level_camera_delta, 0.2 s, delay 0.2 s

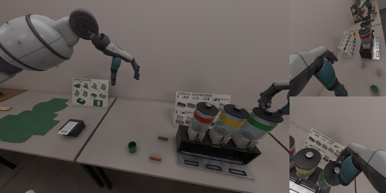R 549 277 319, -4 100 -1, 19 2 98, 42, tips 22 27 153, 30 89 154, 5 89 154. L -97 201 460, -1 100 1, -82 0 -57, 110, tips 21 7 153, 30 -123 155, 6 -123 155. Base. Camera 685, 0 56 83, 100 0 0

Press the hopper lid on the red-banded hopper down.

R499476500t500500500i500500500m500500500 L500500500500500500501t500501500i500500500m500501500 B500500500
